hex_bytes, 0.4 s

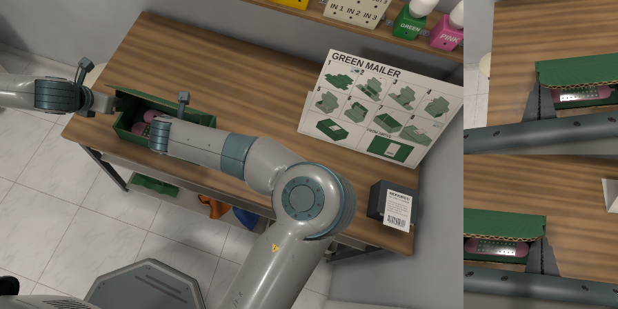R -58 780 426, 19 84 51, 93 2 -37, 2. L -309 779 515, 18 84 51, 95 -2 -30, 2. Base. Camera 1659, 4 91 41, 100 -5 0

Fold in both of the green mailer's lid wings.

7C58008198198887EFCC17CB801815803873821FFF800800800
